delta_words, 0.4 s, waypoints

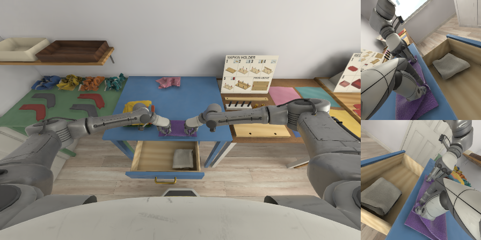R 62 698 395, -4 100 0, -100 -4 2, 0, tips 17 44 133, 17 63 135, 7 48 68, -11 47 60. L -95 695 397, 4 100 0, -100 4 2, 0, tips 17 -44 133, 17 -64 135, 7 -48 68, -11 -47 60. Base. Head 0 54. Camera 1500, 0 81 58, 100 0 0

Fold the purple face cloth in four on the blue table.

R right 2 down 4 near 1 ccw 1 open 4t499492501i500501500m499498512r501496511 L left 4 down 5 tipleft 1 open 4t498509502i499499500m499502512r500504510 B500500500
